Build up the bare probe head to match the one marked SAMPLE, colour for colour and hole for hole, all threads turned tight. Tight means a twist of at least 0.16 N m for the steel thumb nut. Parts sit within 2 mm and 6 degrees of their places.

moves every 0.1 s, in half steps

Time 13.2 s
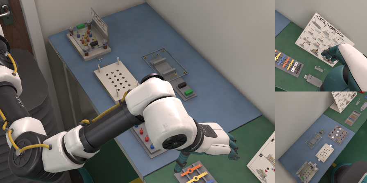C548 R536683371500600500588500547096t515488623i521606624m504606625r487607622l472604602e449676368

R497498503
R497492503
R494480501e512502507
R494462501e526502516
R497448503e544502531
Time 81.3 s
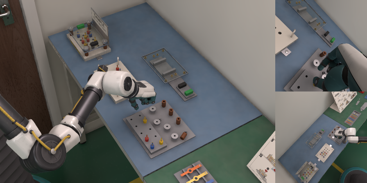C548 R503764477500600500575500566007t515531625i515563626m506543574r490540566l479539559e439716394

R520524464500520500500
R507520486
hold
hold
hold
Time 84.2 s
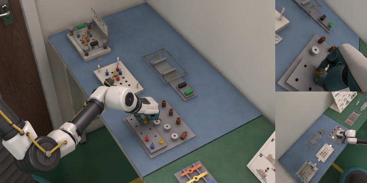C548 R506777472500600500581500558001t515534624i516558626m506544573r490540565l479539558e433721398

R498486500t501513496i502487495m500500497r500500497
R498466500m500500497r500500497l501501498
R495442505m500500497r500500497l500500498
R489422515t502512497i502488496m500500497r500500497l500500498
R474428539m500500497r500500497l500500498
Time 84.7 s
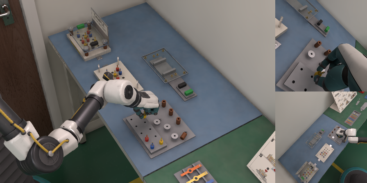C548 R506768473501600500581500558001t515535624i516557626m507544569r490540560l479539555e437717394

R456456568
R441484590m500500497r500501498l500501498
R435494600
R437496599
R439498597m500501498r499501499l500501499
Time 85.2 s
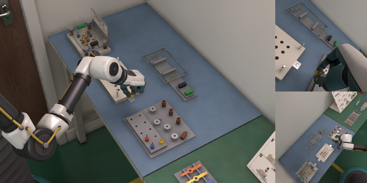C548 R493763493500600500581500558001t515535625i516558626m507544565r491541558l479540552e426731416

R439498597
R437498597
R443510588m500500499r500501499l500501499
R453532573
R470548546502498500500
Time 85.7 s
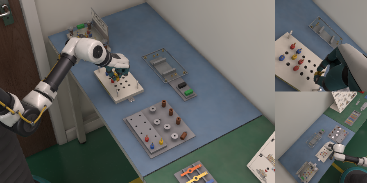C548 R480764513500600499581500558001t515535625i516558626m507545563r490542557l478542551e409735441

R485550522
R495538503
R498518499
hold
hold
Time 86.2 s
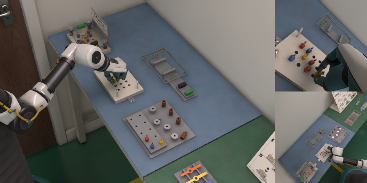C548 R478774518500600500581500559001t515535625i516558626m507545563r490542556l478542551e407735443

hold
hold
R498500499
R498504499
R498508499
R496508501
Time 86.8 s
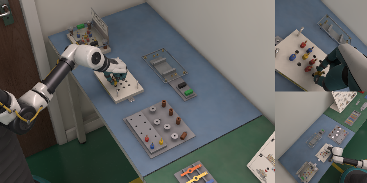C548 R478775518500600500581500559001t515535625i516558626m507545563r490542556l478542551e406736442

R496508501
R498508500
R498508499
R498508499
R498506500
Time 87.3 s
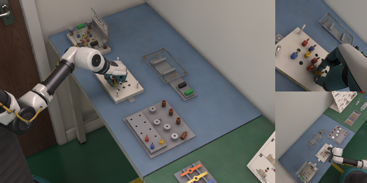C548 R478777518500600500581500559001t515535625i516558626m507545563r490542556l478542551e406736442

R498502500
hold
hold
hold
Rt501509497i501490497r500501500
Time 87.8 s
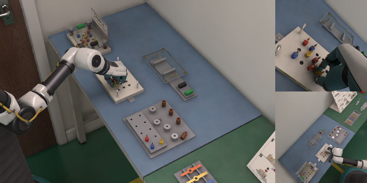C548 R478778518500600500581500559001t515535625i516558626m507545563r490542556l478542551e406736442

Rt500503499i500497499
Rt500499500i500501500r500499500
Rt500497500i500503500r500499500
Rt500495500i500505500
Rt500493500i499506499m500498503r500499504l500498503
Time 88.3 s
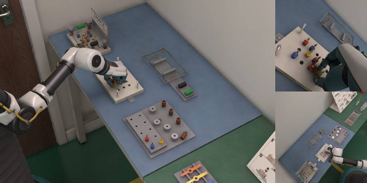C548 R478778518500600500581500559004t515533625i516560626m507545563r490542556l478542551e406736442

Rt500496500m500497505l500499503
Ri499502500m500500506r500499508l501498506
R498492500m500500504l500499502
R498476500i500499500l501498503
R500456498m500500502r500500502l501499503
